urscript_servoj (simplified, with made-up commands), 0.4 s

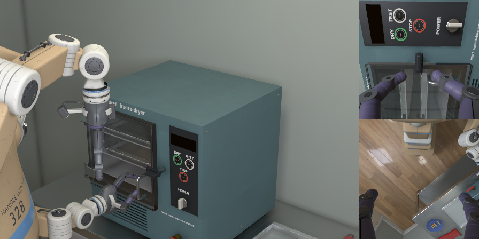R joints 158 -18 -114 72 -65 75 93, 283 21 1446, 0 0 -100, 0 100 0, 126, tips 0 -74 146, 0 74 147. L joints -19 2 -12 108 57 2 3, 361 463 1130, 71 71 0, 3 -4 -100, 40, tips 0 29 146, 0 -28 147. Torso joints 737. Camera 353 -1241 2062, 8 92 -38, 100 -9 -1
right: servoj([2.7514, -0.3099, -1.9845, 1.2493, -1.1315, 1.3080, 1.6196])
right: rq_move(0)
right: set_thumb([0.000, -0.074, 0.146])
right: set_index([0.000, 0.074, 0.147])
left: servoj([-0.3382, 0.0432, -0.2024, 1.8896, 0.9884, 0.0341, 0.0510])
left: rq_move(174)
left: set_thumb([0.000, 0.029, 0.146])
left: set_index([0.000, -0.028, 0.147])
set_torso([0.737])

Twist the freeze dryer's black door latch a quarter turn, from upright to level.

left: servoj([-0.3512, 0.0304, -0.2144, 1.8936, 0.9967, 0.0571, 0.0461])
left: set_thumb([0.000, 0.028, 0.146])
